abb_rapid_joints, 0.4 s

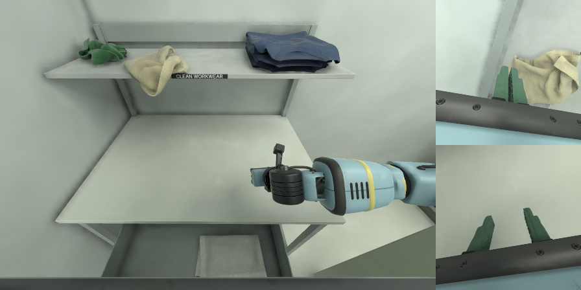R joints 93 43 -103 125 22 -78 91, 494 -159 951, 73 1 -68, 6 -100 5, 51. L joints 133 12 -54 34 61 -79 -70, 702 195 1497, 82 -19 -54, -56 -10 -82, 3. Torso joints 485. Base. Head 0 43. Camera 138 0 1413, 73 0 -68, 0 -100 0
T_ROB_R: MoveAbsJ [93.5,42.7,-103.1,124.8,22.4,-77.9,91.0], vmax, fine, tool0;
T_ROB_R: g_MoveTo 50.6;
T_ROB_L: MoveAbsJ [133.1,11.5,-53.8,33.8,61.2,-78.5,-70.0], vmax, fine, tool0;
T_ROB_L: g_MoveTo 3.5;
Set_torso [485.2];
Set_base [0.0,0.0,0.0];
Set_head [0.0,43.1];

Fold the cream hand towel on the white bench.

T_ROB_R: MoveAbsJ [92.4,43.5,-103.6,125.9,17.2,-77.4,92.3], vmax, fine, tool0;
T_ROB_L: MoveAbsJ [135.0,9.5,-53.0,31.1,61.7,-79.4,-69.8], vmax, fine, tool0;
T_ROB_L: g_MoveTo 6.7;
Set_base [-0.2,0.0,0.0];
